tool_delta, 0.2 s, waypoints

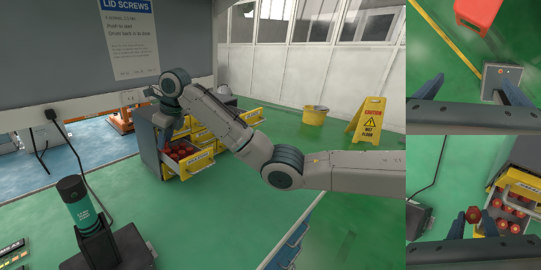R -134 297 537, -28 95 13, 40 -1 92, 30. L 119 296 -377, 0 100 0, 9 0 100, 110. Camera 531, -1 45 89, 100 2 0

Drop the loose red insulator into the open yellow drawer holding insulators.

R475530517495500521470 L500500500500500500500
